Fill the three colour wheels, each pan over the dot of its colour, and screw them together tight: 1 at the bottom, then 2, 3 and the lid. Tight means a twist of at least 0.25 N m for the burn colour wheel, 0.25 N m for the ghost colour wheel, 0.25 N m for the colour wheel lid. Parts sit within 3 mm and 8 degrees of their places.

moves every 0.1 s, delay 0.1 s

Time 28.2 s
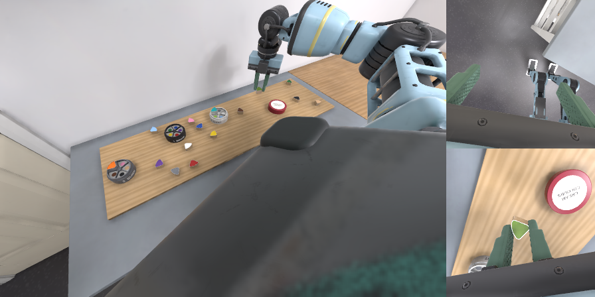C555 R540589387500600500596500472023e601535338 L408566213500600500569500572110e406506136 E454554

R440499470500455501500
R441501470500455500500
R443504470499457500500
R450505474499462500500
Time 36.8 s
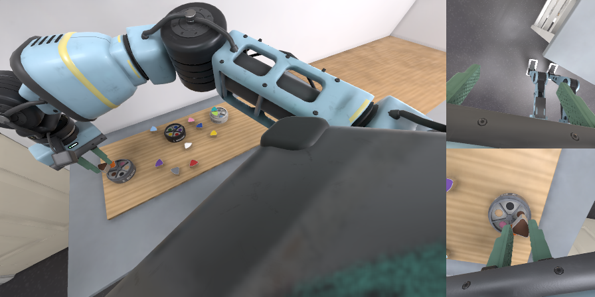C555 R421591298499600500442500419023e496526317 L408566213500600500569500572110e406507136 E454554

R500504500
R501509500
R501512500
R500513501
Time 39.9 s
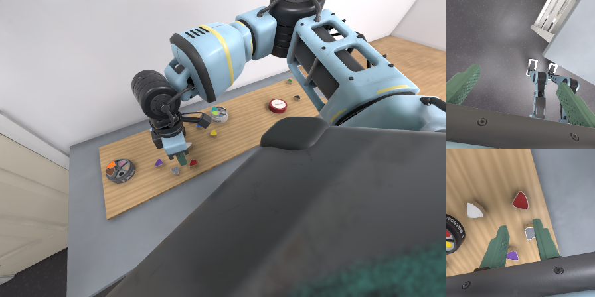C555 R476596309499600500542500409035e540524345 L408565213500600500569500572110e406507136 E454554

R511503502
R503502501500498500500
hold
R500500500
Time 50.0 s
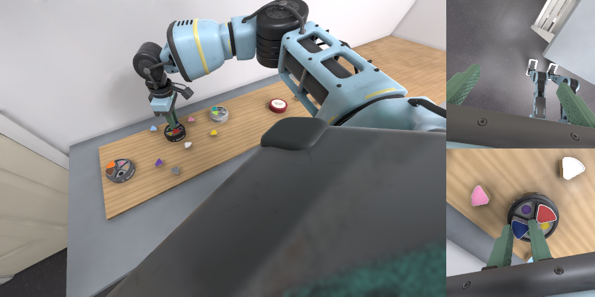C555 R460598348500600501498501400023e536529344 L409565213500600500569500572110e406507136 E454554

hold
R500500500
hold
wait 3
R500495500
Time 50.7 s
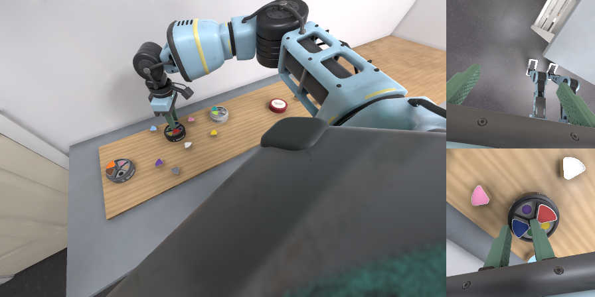C555 R460598348500600501498501400028e536529344 L409565213500600500569500572110e406507136 E454554

R502490500500498500507
R511487498500490500500e511491502
R523487496499480499500e524489504
R539494493499467499500
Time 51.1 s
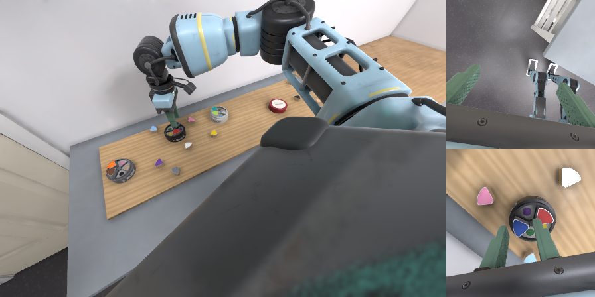C555 R463595348499600501509501400035e538528345 L408566213500600500569500572110e406507136 E454554

R553502491499455499500
R559506490499450500500
R556508490499451500500
R545508492499461499500e544506499
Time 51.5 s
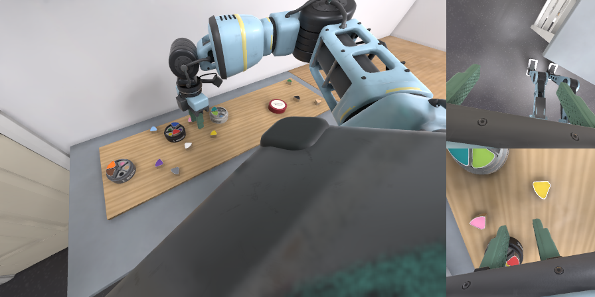C555 R485596344500600500568500427035e558528348 L408566213500600500569500572110e406507136 E454554

R531507494500473499500e528501497
R515504497500486500500e513499498
R505501499e506503500
Re501502500
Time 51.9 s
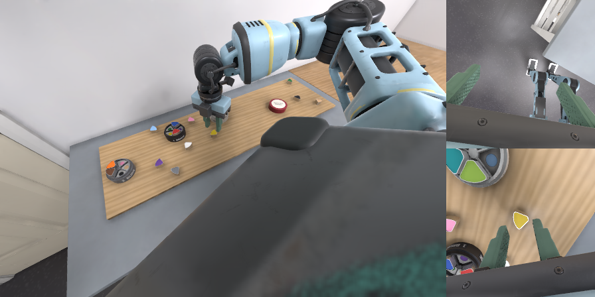C555 R496598342500600501589501454035e572529347 L408565213500600500569500572110e406507136 E454554

hold
R500502500
R500507500
R501513500
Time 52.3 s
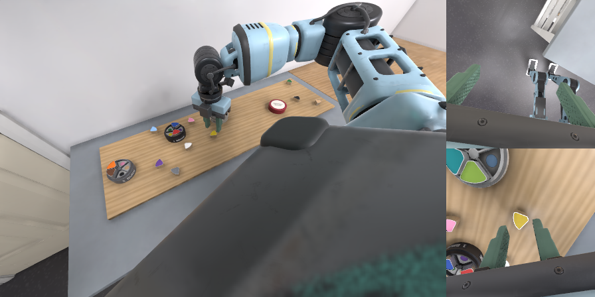C555 R496599342500600500589500454035e572531348 L408566213500600500569500572110e406507136 E454554

R501515500500501500500
R500514500
R500511500
R500506500
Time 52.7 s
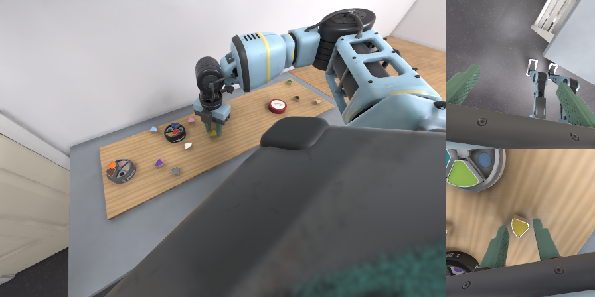C555 R497605342500600500588500453035e572533348 L408566213500600500569500572110e406507136 E454554

R500502500
R500501500
R500501500500500500485
hold
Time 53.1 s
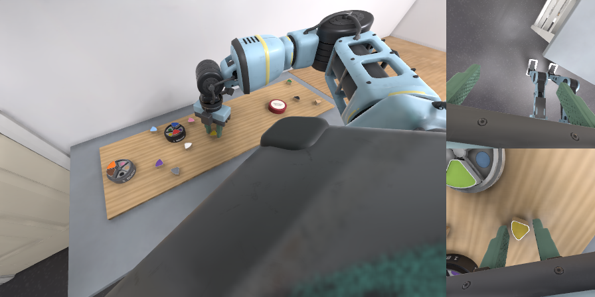C555 R497606342500600500588500453034e571534348 L408566213500600500569500572110e406507136 E454554

hold
hold
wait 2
R500485500
R499469500499499500500e502486498 Le501500500
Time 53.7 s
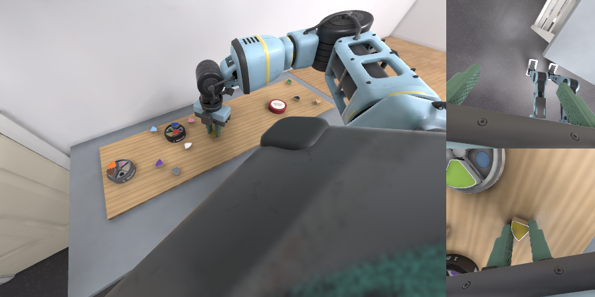C555 R497606342500600500588500453023e571534348 L408566213500600500569500572110e406507136 E454554

R492460499499492500500
R483460499500483499500
R468474499500470500500
R456491498500457500500
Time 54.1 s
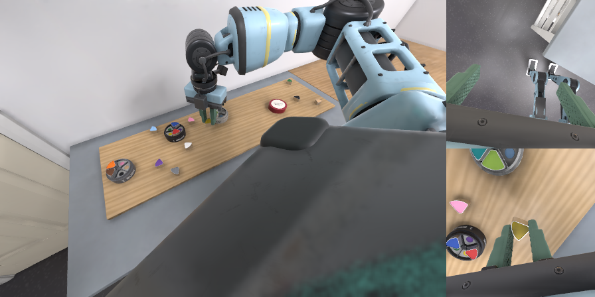C555 R491588342500600500595500470023e569527347 L408565213500600500569500572110e406506136 E454554

R451501497500451500500e449497499
R450503497500449500500
R450505497500449500500
R453507497500453500500
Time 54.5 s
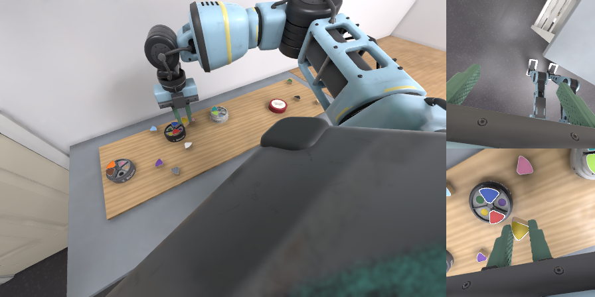C555 R470588340501600500591499542023e549525347 L409565213500600500569500572110e406506136 E454554

R465506497500464500500
R478504498500476501500
R490502500500488501500
R497501500
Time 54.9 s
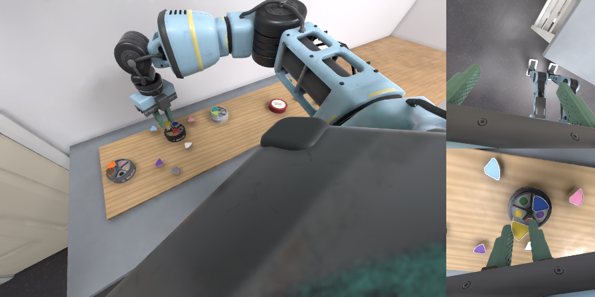C555 R457590339501600500561500579023e534529344 L409565213500600500569500572110e406506136 E454554

hold
hold
R500506501
R500511501500501501500e499501500
R500513501 Le499501500
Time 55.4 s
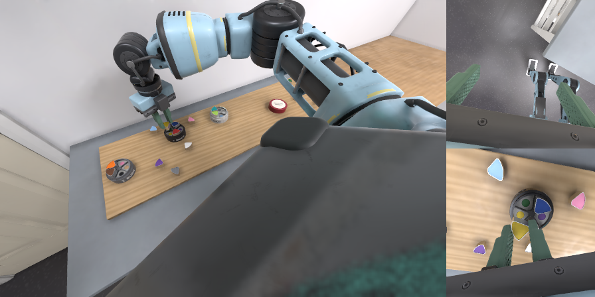C555 R456591339500600500560500580023e533529344 L409565213500600500569500572110e406506136 E454554

R500512500
R501512500
R500507500
R500507500
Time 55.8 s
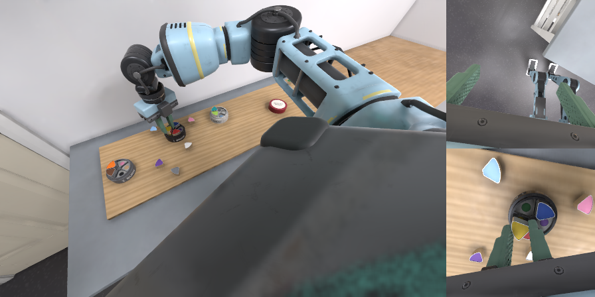C555 R456597339500600500561500579023e533531344 L408566213500600500569500572110e406507136 E454554

R500505500
hold
hold
hold
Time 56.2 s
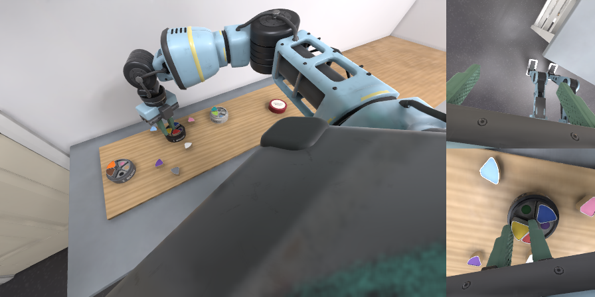C555 R456599339500600500561500579023e533533344 L408566213500600500569500572110e406507136 E454554

R500500500500500500505
hold
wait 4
R500497500
R497494501500500500507
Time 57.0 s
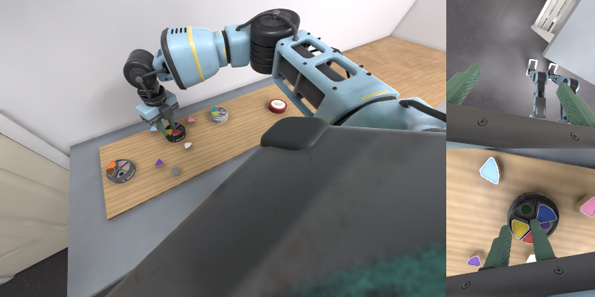C555 R456599339500600500561500579028e533533344 L408566213500600500569500572110e406507136 E454554

R481494507500503500500
R465495514500507500500
R457500516500508500500
R459503515501507500500
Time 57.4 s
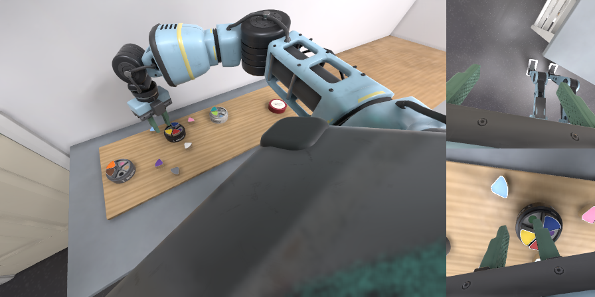C555 R446597344500600500566501575035e520534339 L408566213500600500569500572110e406507136 E454554

R475503509501504500500
R491501503
hold
hold
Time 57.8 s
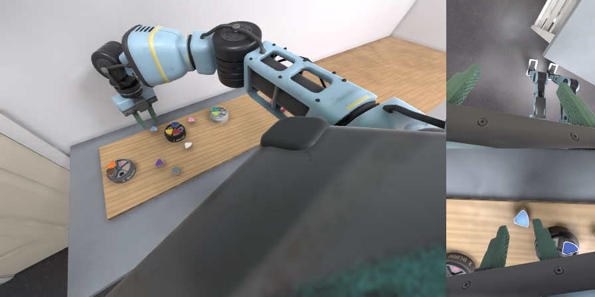C555 R437598347500600500570500572035e513535334 L408566213500600500569500572110e406507136 E454554

R500507501500501500500
R500513501
R500516500
R500513500500500501500
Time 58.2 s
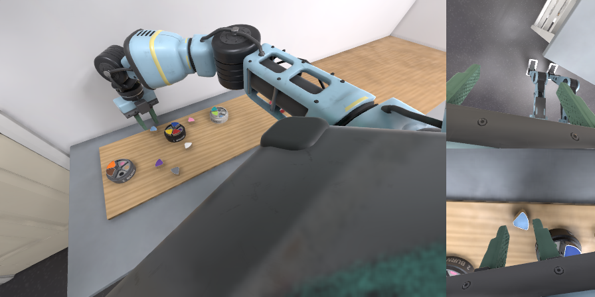C555 R437601347500600500570500571035e513537334 L408566213500600500569500572110e406507136 E454554

R500510500
R501506501
R500503500
R500501500
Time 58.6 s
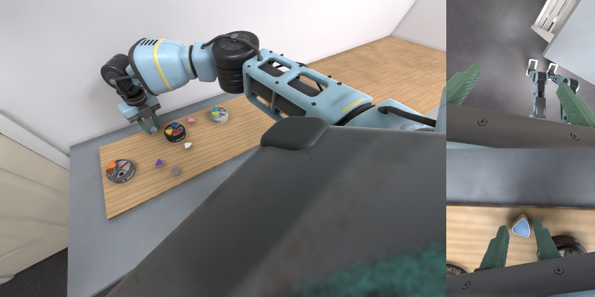C555 R437605347499600500570501571035e513539334 L408566213500600500569500572110e406507136 E454554

hold
R500500500500500500485
hold
R500500500
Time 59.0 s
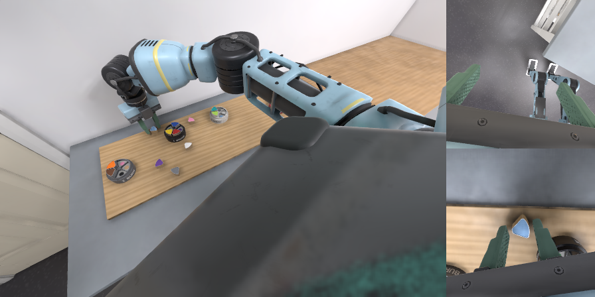C555 R437605347499600500570501571028e513539334 L408566213500600500569500572110e406507136 E454554

hold
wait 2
R500485500
R501470500500501500500
R506460502500505500500e508477504
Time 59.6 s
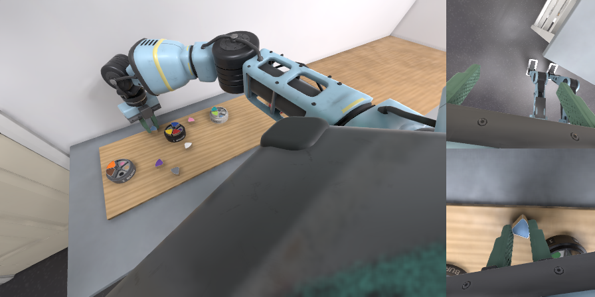C555 R437603347499600500570501571023e513538334 L408566213500600500569500572110e406507136 E454554

R515462504500511499500e515476507
R528475507500522500500e528482515
R541491511500533500500e542489520
R552499514499541500500e551493522
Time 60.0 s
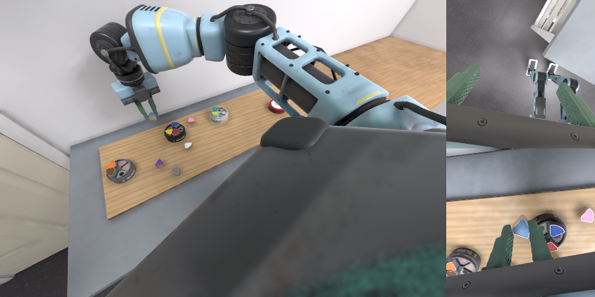C555 R444588349499600501582500557023e521529338 L409565213500600500569500572110e406507136 E454554

R557499515499546500500e555493518
R560501515499548499500e558495514
R560500515500548499500e556497510
R560501515500549499500e558498505
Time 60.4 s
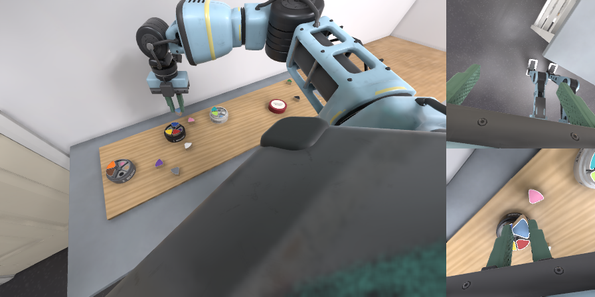C555 R468588355499600500600501494023e544526346 L408566213500600500569500572110e406507136 E454554

R559503515500548500500
R555506513499544500500
R546504511500537500500
R533506508500527499500
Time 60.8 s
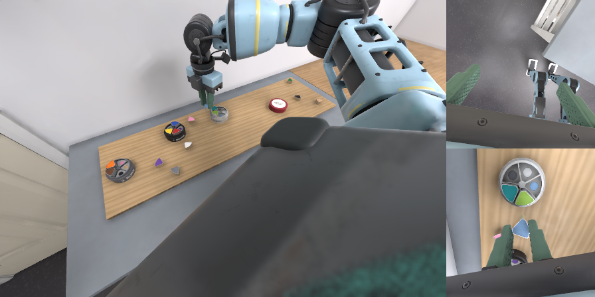C555 R493588361499600500572501431023e569526347 L409565213500600500569500572110e406507136 E454554

R519504505500516499500
R508502503499508499500
R503501501
R500500500500500500500
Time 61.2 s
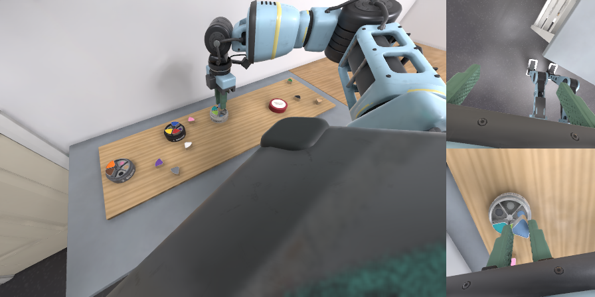C555 R503590364500600500550500413023e578528346 L409565213500600500569500572110e406507136 E454554

R500500500
R500501500
R500505500
R500510500
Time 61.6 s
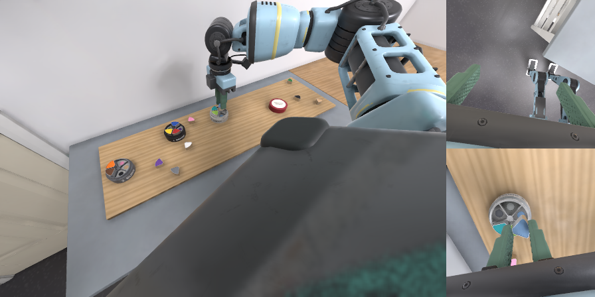C555 R503590364500600500550500413023e578528346 L409565213500600500569500572110e406507136 E454554

R500513500501500501500
R500513500e501501500
R500511500
R499508500
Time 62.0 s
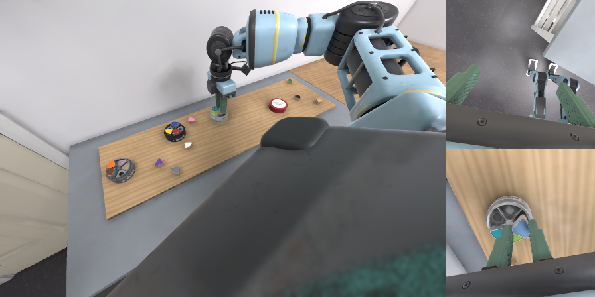C555 R503596364499600500550501413023e578530346 L409565213500600500569500572110e406507136 E454554

R500506500
R500504500
hold
hold
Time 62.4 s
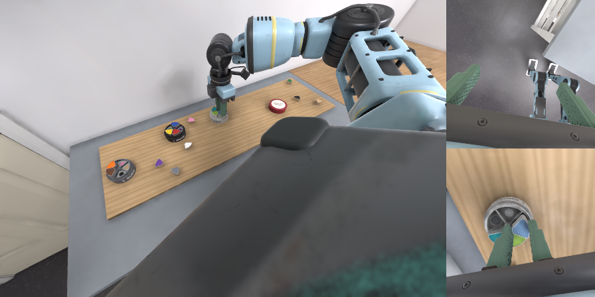C555 R503599364499600500550501413023e578531347 L408566213500600500569500572110e406507136 E454554

hold
R500500500500499500505
hold
R500500500500500500500
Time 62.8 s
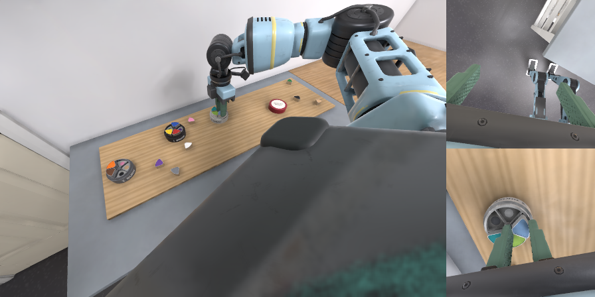C555 R503599364499600500550501414028e578531347 L408565213500600500569500572110e406507136 E454554

hold
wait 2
R500495500
R501490500500500500507
R505487502
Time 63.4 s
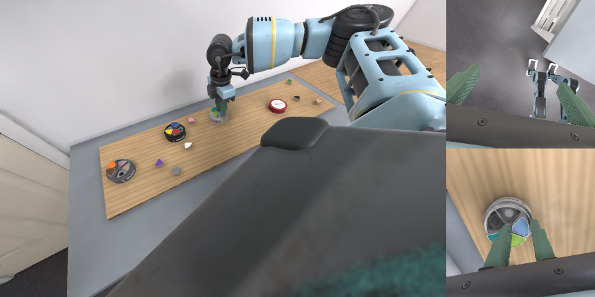C555 R503598364499600500550501414028e578531347 L408565213500600500569500572110e406507136 E454554

R512487503
R524491506500499500500
R535497509
R547500511499498499500
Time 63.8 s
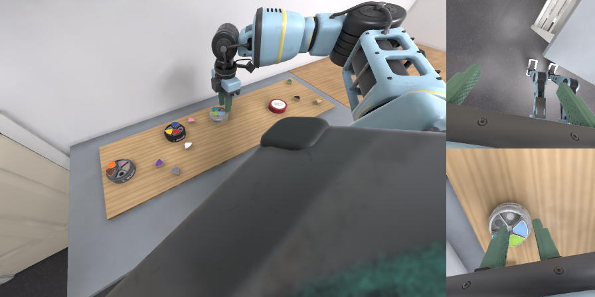C555 R509593365499600501551501414035e584530345 L408566213500600500569500572110e406507136 E454554

R554500513
R557499514500498500500
R558500514500498500500
R558500514500498499500
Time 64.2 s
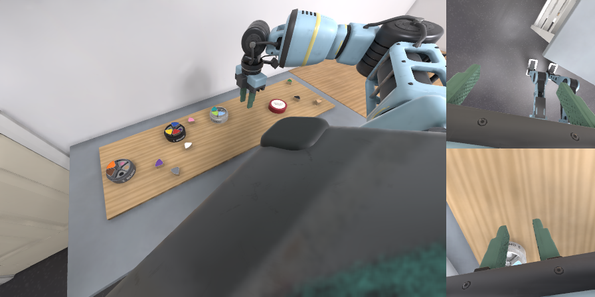C555 R534593372499600500554501416035e605537335 L408565213500600500569500572110e406507136 E454554

R558500514500498499500
R557500514500497500500
R558500515
R558500514500498499500e519512479
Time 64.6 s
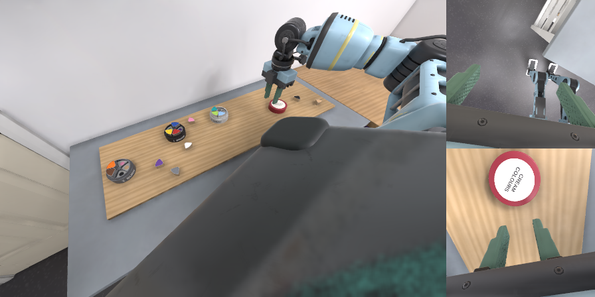C555 R556593377499600500556501417035e616541328 L408565213500600500569500572110e406507136 E454554

R557500514500498499500e516513482
R557501514500498499500e514511483
R558501514500498499500e510507488
R558502515500498499500e508506489
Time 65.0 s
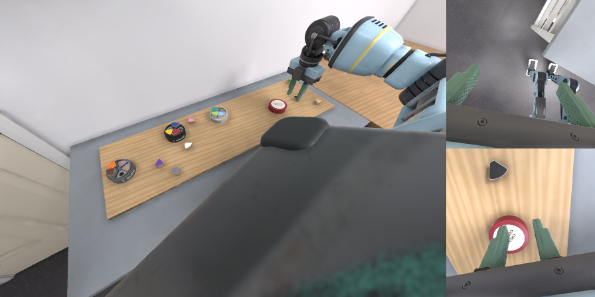C555 R581593384499600500559501419035e624546319 L408566213500600500569500572110e406507136 E454554

R556504514500498499500
R549507512500498499500
R540509510500498499500
R528508507
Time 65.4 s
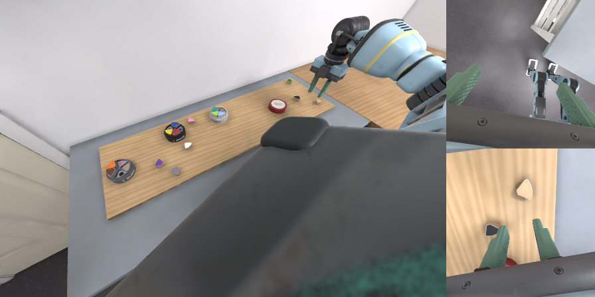C555 R605595389500600500561500421035e626547316 L408565213500600500569500572110e406507136 E454554

R516505505
R507503503
hold
R500500500
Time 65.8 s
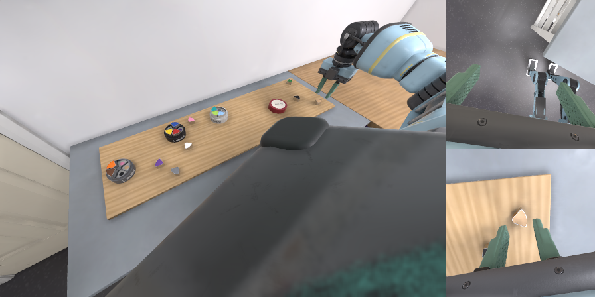C555 R614598392500600500562500422035e626546316 L408565213500600500569500572110e406507136 E454554

hold
hold
hold
R499507500500500501500
R499513501
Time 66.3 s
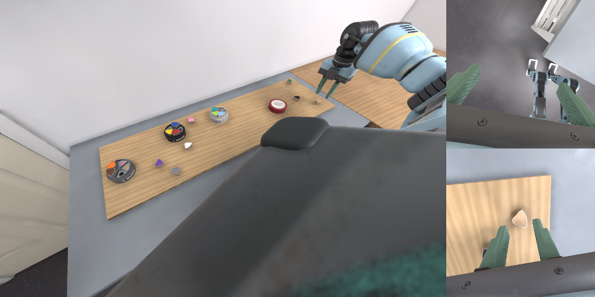C555 R614598392500600500562500422035e626546316 L408565213500600500569500572110e406507136 E454554

R500515501501500501500
R500514501e500505500
R500511500
R499506500
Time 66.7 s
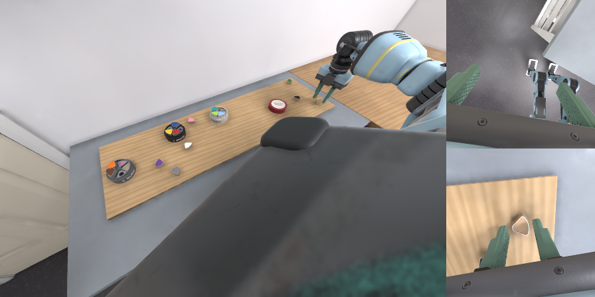C555 R614604392499600501562501422035e626548316 L408565213500600500569500572110e406507136 E454554

hold
hold
R500500500500500500485
hold
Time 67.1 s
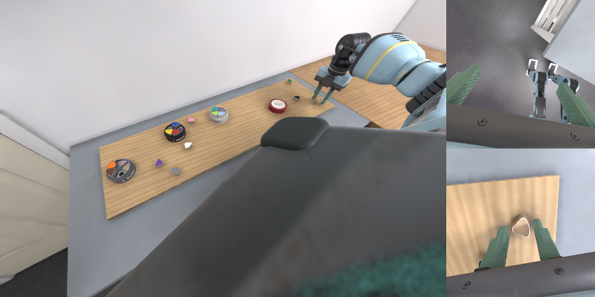C555 R613605392499600501562501422035e626548316 L408565213500600500569500572110e406507136 E454554

hold
hold
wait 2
R500486500
R499471500
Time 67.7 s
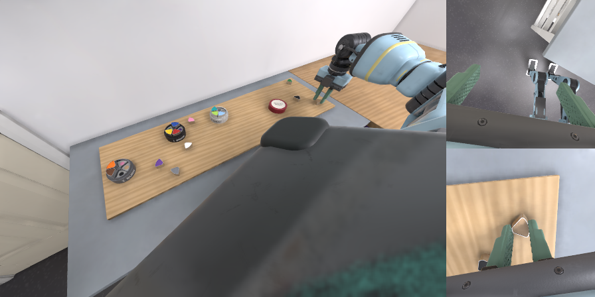C555 R613605392499600501562501422023e626548316 L408565213500600500569500572110e406507136 E454554

R494462497500499500500
R488461494499497500500
R477475489499495500500e500503499
R465491484500494500500
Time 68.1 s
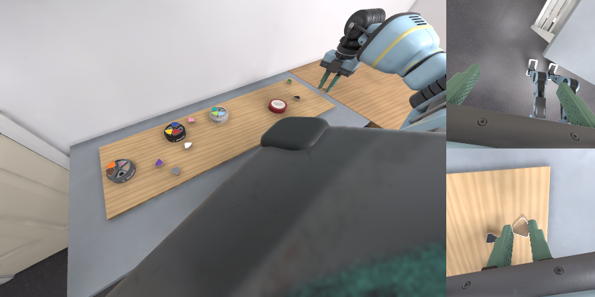C555 R610589390499600501564501424023e627546316 L408565213500600500569500572110e406507136 E454554

R454499479500492500500
R447500475499490500500
R443500474499489500500e497500504
R441501473500488500500e494499508
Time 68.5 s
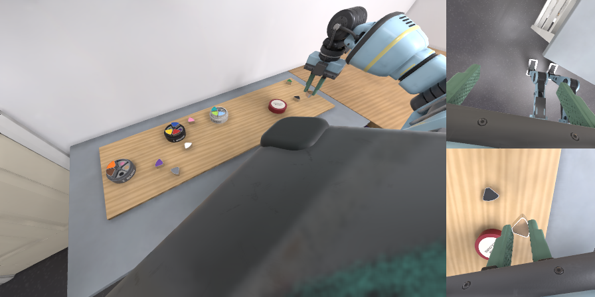C555 R589588381500600501574501432023e627547314 L408566213500600500569500572110e406507136 E454554

R441501473500489501500e492496511
R442500473499489501500e489492515
R442500472499489500500e485490519
R441500473499489500500
